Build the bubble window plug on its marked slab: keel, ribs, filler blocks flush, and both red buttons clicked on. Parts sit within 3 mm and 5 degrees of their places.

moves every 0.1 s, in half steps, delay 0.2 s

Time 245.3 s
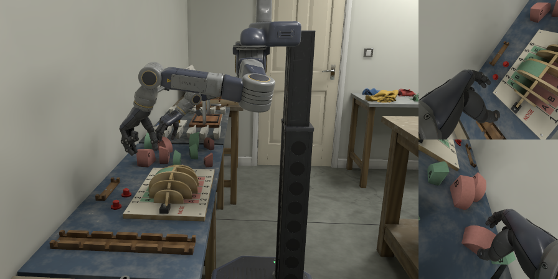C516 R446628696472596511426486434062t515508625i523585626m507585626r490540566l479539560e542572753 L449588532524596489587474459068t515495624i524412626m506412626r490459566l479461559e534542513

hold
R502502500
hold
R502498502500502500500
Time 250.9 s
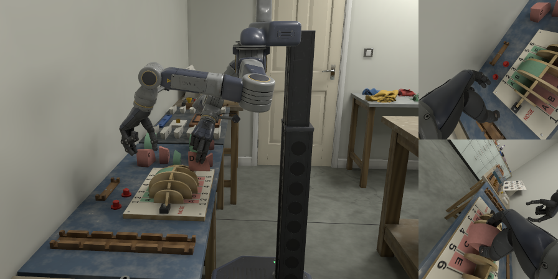C516 R491616582472595489494487401042t514515624i523572625m506572625r490543556l478542551e496585690 L449588532524596489587474459068t515495624i524412626m506412626r490459566l479461559e534542513

R501540504t501513499m500493498e509508505
R501536504e511508504
R502528502e511508502
R502518502e506504501
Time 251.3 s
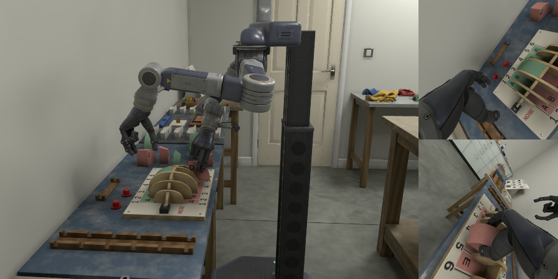C516 R491624582472595489494487401042t514515624i523572625m506572625r490543556l478542551e499587691 L448588532524596489587474459068t515495624i524412626m506412626r490459566l479461559e534542513

Re502502500
hold
hold
hold
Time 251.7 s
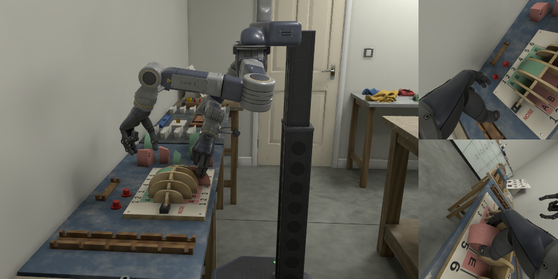C516 R492628582471595489495487401041t515515625i523572625m506572625r490543556l478542551e500588691 L449588532524596489588474459068t515495624i524412626m506412626r490459566l479461559e534542513

hold
Rt500506500i500498500m500497500
Rt500499500i500499500m500499500
Rt500499500i500502500m500502500
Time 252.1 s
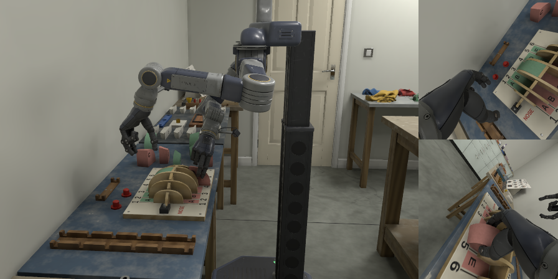C516 R492628582472595489495487401042t515515625i523572625m506572625r490543556l478542551e500588691 L449588532524596489587474459068t515495624i524412626m506412626r490459566l479461559e533542513

Rt500498500i500503500m500503500
Rt500497500i500504500m500505500
R502498502t500493500i500509500m500511501r500499502l500499501
R512496502503498504500t500495500i500509500m499513501r500496504l501498505
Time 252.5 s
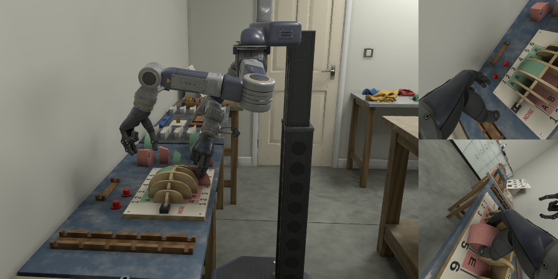C516 R492628582472595489495487401047t514512625i523575625m507574624r490543556l478542551e500588692 L449588532524596489587474459068t515495624i524412626m506412626r490459566l479461559e533542513

R529492502503492508500t500498500i500507500m499512501r500499505l501499504
R549488502506484513500m500504500r500499503l501498504
R562486506507476517500t501501500m500499500r500501504l500499504
R551500518507476519500m500497500e493494505
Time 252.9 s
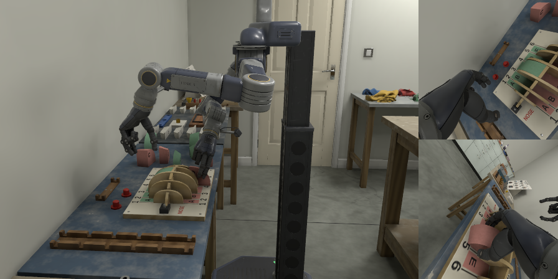C516 R495627582468594489499489401062t514508625i523584625m506587625r490541560l478540555e500588690 L448588532524596489587474459068t515495624i524412626m506412626r490459566l479461559e534542513

R532518533507478519500r500501503l500501503
R513532546507478519500r500500502l501500502
R502538550507480517500
R496528537506488511500r500499501
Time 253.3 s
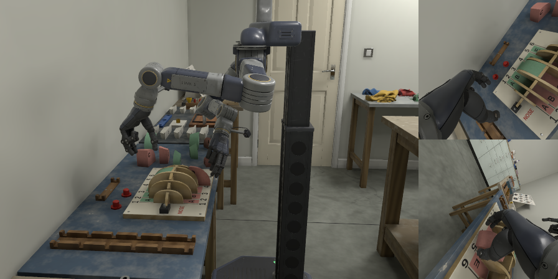C516 R504628587457589488518495402061t515509625i523584625m506585625r490542564l478539559e499587695 L449588532524596489588474459068t515495624i524412626m506412626r490459566l479461559e534542513

R491514520503494506500r500499501
R483504509
R472500504r500499501
R464500504
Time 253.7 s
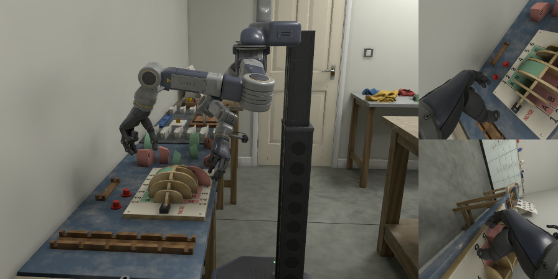C516 R502633594451586487526500404061t515509625i523584625m506585625r490541565l479539560e498586700 L448588532524596489587474459068t515495624i524412626m506412626r490459566l479461559e534542513

R460500506
R463498508
R467498507
R474498504
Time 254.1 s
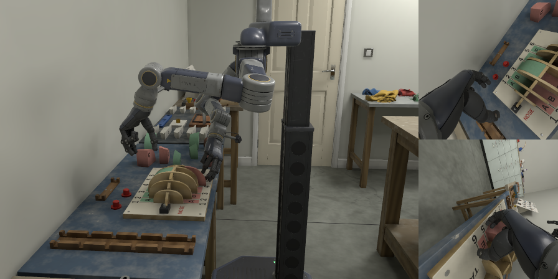C516 R494633594452586487526500404061t515509625i523584625m506585625r490540566l479539560e495583702 L448588532524596489588474459068t515495624i524412626m506412626r490459566l479461559e534542513

R484498502
hold
hold
hold
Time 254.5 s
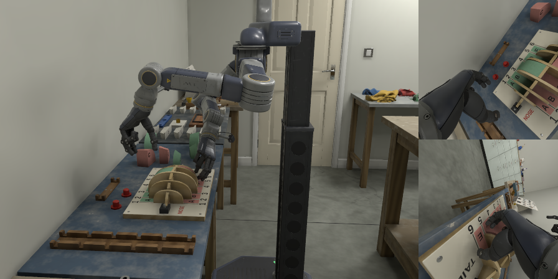C516 R489633595452587487526500404061t515509625i523584625m506585625r490540566l479539560e493581703 L449588532524596489587474459068t515495624i524412626m506412626r490459566l479461559e534542513

R509494507500502500500 L499502518502498500500t500493501i500504500m500505500
R515484518500506500500 L496504539504498501500
R511466547504514497500e505498532 L493508572506496501500t500495500i500504500m500505500e482508503
R502452579505522493500 L489514599508496501500t500499500i499500500m500501500e470510505
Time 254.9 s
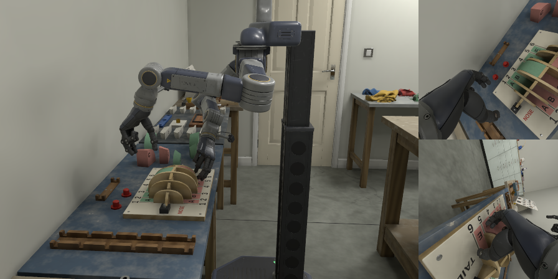C516 R490632597451587488525500403061t515509625i523584625m506585625r490540566l479539560e494582704 L448589536524597491588474460060t515490625i524415626m506416626r490459566l479461559e533543514

R490454603507530491500 L486516616510494500500t500495499i499502499m500503499r500500499l500500499e459518509
R484464618506534489500 L485518620510494500500t500499500i500501500m500501500r500500501l501500500e451522512
R483468624506536489500 L487518620510494500500t500495500i500503500m500504500r500500499l500500499e448520514
R481468624508536489500 L487518620512494500500t500502500i500501500m500499500r500500501l500500501e444518517
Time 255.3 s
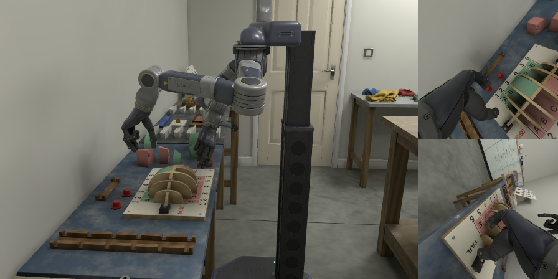C516 R489624614455589499508503400061t515509625i523584625m506585625r490540566l479539560e498580720 L445592556524597498589477462054t515487624i523417625m506418625r490459565l479461559e524546515

R481470624508536489500 L487516620512494502500i500501500m500499500
R481470624506536487500 L487518620512494502500
R481470624504536487500 L487518620512494502500
R482470626504536487500 L485518620511492502500e430522542
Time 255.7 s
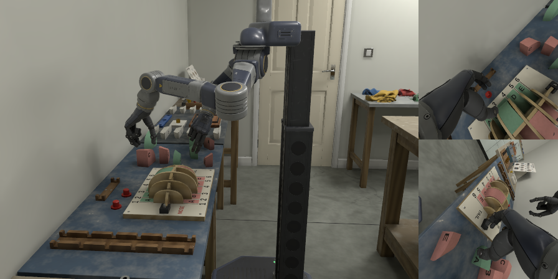C516 R484616645466593515478508403061t515509625i523584625m506585625r490540566l479539560e508572740 L441597586524597508591481464054t515488624i523418625m506418625r490460566l479461560e511551520

R482470626502536488500 L485518620511492502500e428518546
R481468624502536488500 L487518620511494502500e431524553
R481468624502536486500 L486518618512494502500e435528563
R481470624500536486500 L486518618512494502500e440526566
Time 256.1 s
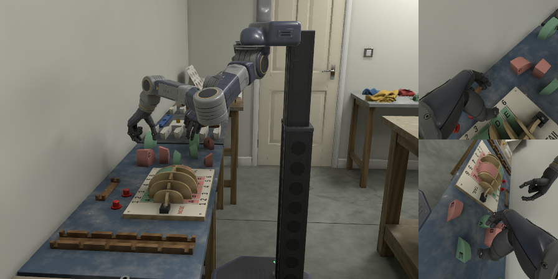C516 R481610672480595523454512412061t515509625i523584625m506585625r490540566l479539560e526559758 L437601612522596517593484467055t515488624i524418625m506418625r490460566l479461560e496556531

R479470625498536488500 L486518616511494502500e443524572
R479468623498536488500 L486518618511494504500e447524577
R479468623498536488500 L486520618513492504500e452524582
R481470624496534488500 L484520618512492502500e457520586
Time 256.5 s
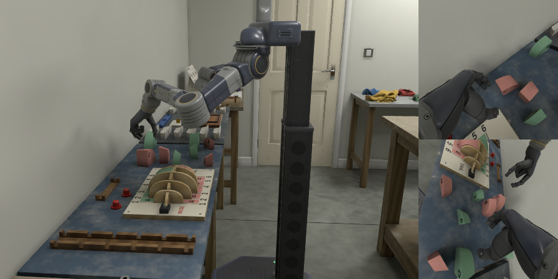C516 R477604697494597525435516425061t515509625i523584625m506585625r490540566l479539560e545543766 L434605636520595525594488470055t515488624i524418625m506418625r490460566l479461560e483561546

R481470624494534489500 L484518616513494504500e464516591
R481470622494536489500 L486518616511494504500e470514594
R481470622494536489500 L486518616511492504500e475512597
R481470622494536489500 L484518616513492504500e481508600
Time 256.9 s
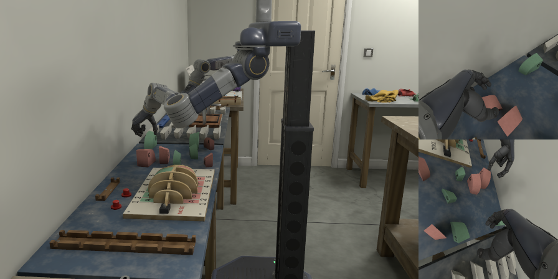C516 R473597724509597521419520444061t515509625i523584625m506585625r490540566l479539560e557535766 L430609662517592534596492473055t515488624i524418625m506418625r490460566l479461560e475565566

R483470620493534491500 L482518616513494504500e488504603
R485472610493530491500 L484518614511494504500e493498606
R489478583495524493500 L485516610511492504500e499492608
R494484550497516496500 L485514600511494504500e508490602
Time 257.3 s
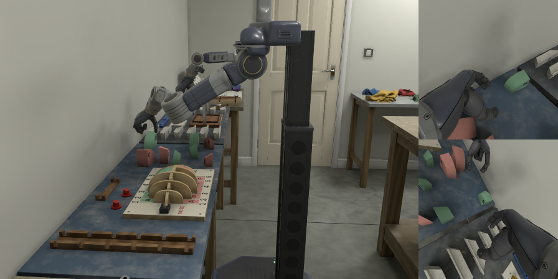C516 R469590754523597509408525468061t515509625i523584625m506585625r490540566l479539560e557532766 L426615692513589543597496478055t515488624i524418625m506418625r490460566l479461560e472566589

R497492521 L489510571509496505500e510492577
L492504540505496503500
L495498517
R503498495 L499496504502498502500
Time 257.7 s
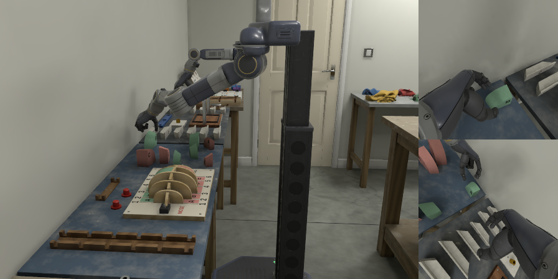C516 R468588761525597506407526474061t515509625i523584625m506585625r490540566l479539560e556530766 L424617709511587548598499480055t515488624i524418625m506418625r490460566l479461560e473564606

L500498498
hold
hold
hold
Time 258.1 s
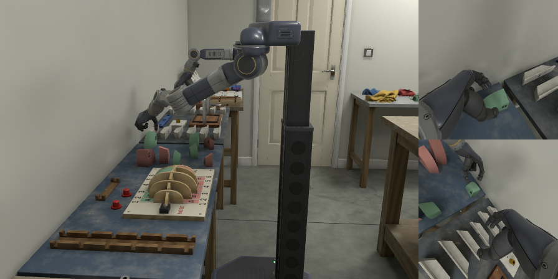C516 R468588761525597507407526474061t515509625i523584625m506585625r490540566l479539560e556530766 L423617711509587549598500482055t515488624i524418625m506418625r490460566l479461560e474564607

R502498498
hold
R501498494 L503498493
hold
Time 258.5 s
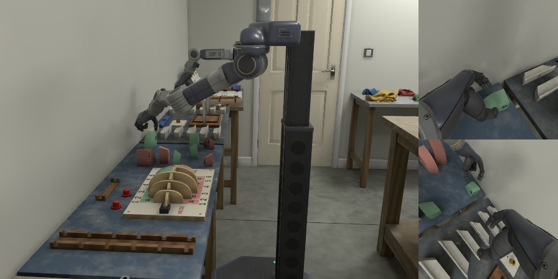C516 R468588761525597507407526474061t515509625i523584625m506585625r490540566l479539560e556530766 L423617711509587549598500482055t515488624i524418625m506418625r490460566l479461560e474564607

hold
hold
L500508498
L499520496
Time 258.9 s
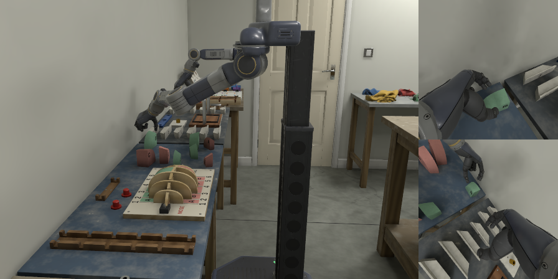C516 R468588760525597507407526474061t515509625i523584625m506585625r490540566l479539560e556530766 L423617710509587549598500482055t515488624i524418625m506418625r490460566l479461560e474564606

L499534496
L502542498
L504550497500502500500
L502550498
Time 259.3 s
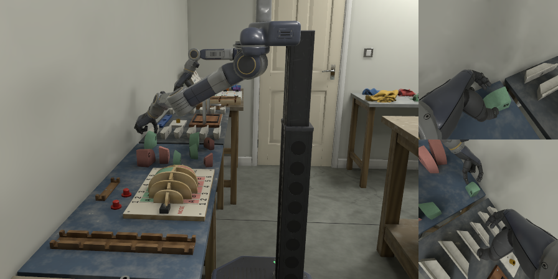C516 R468588760525597507407526474061t515509625i523584625m506585625r490540566l479539560e556530766 L423624710509587549598500481055t515488624i524418625m506418625r490460566l479461560e476566608

L502538498
L502522498
L502508498
hold
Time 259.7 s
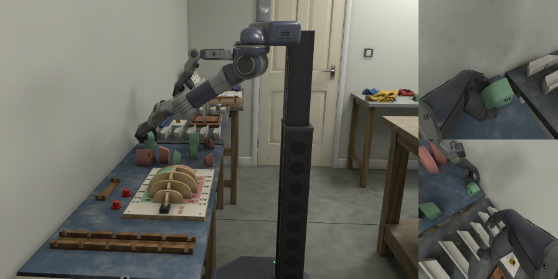C516 R468588760525597507407526474061t515509625i523584625m506585625r490540566l479539560e556530766 L423633710510587549598499481055t515488624i524418625m506418625r490460566l479461560e478569611

hold
L503498495t500496500i500504500m500504500
Lt500495500i500505500m500505500
Lt500495500i500505500m500505500
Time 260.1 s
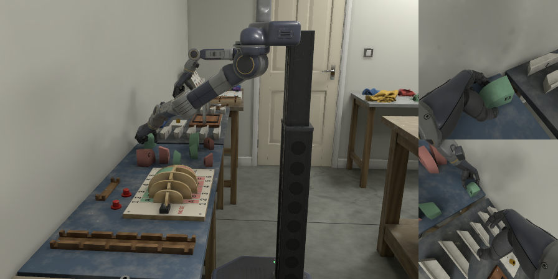C516 R468588760525597507407526474061t515509625i523584625m506585625r490540566l479539560e556530766 L423634710510587549598500481053t515487624i524419625m506419625r490460566l479461560e478569611

L502498498t500496500i500505500m500505500
Lt500496500i500505500m500505500
Li500505500m500505500
Lt500496500i500505500m500505500
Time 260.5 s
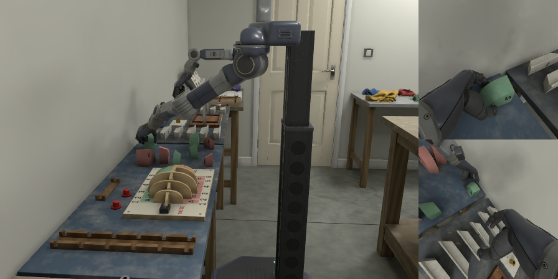C516 R468588760525597507407526474061t515509625i523584625m506585625r490540566l479539560e556530766 L423634710510587549598500481041t515482624i524426625m506426625r490460566l479461560e478569611

Lt500496500i500505500m500505500
Lt499500500i500501500m500501500
Lt500495499i500502499m500502499r500500499l500500499
Lt500490498i500503499m500503498r500500497l500500497
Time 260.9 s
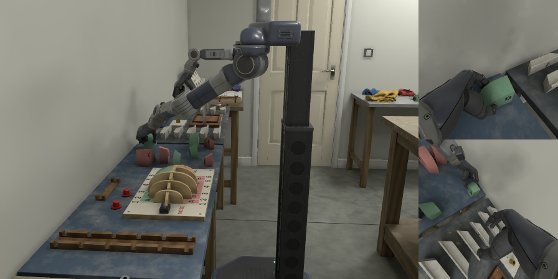C516 R468588760525597507407526474061t515509625i523584625m506585625r490540566l479539560e556530766 L423634710510587549598500481036t515481625i524430626m506430626r490460566l479461560e478569611

Lt501487498i499505499m500505498l501500497
L504496497t501489498r500500497
L504486497t501489498i499506499m500506498r500500497l501499497
L502472498e489488494
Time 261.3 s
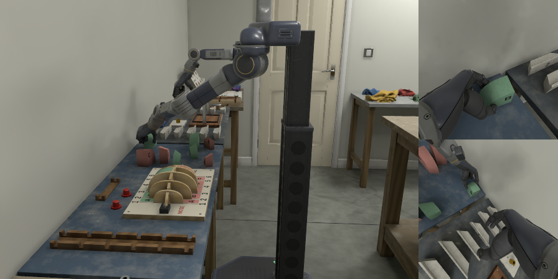C516 R468588760525597507407526474061t515509625i523584625m506585625r490540566l479539560e556530766 L423634710510587549598500481035t515479624i524429625m506429625r491460563l479461557e478569611

L502448498r499500497e482482487
L504430497r499500497l500500498e481478481
L504418497e481474483
L502414498r500499497l500500498e480472487
